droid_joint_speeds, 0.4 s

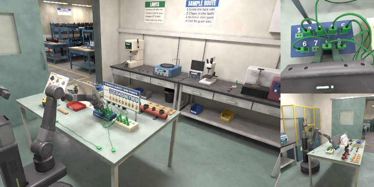R joints -12 31 78 -10 38 17, 696 51 91, 57 2 -82, 3 -100 0, 24. Torso joints 250. Base. Camera -378 -1280 948, 73 58 -36, 63 -77 4

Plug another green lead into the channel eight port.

[0.00, 0.04, 0.07, -0.02, -0.11, 0.03, 1.00, 0.000, 0.000, 0.000, 0.000]
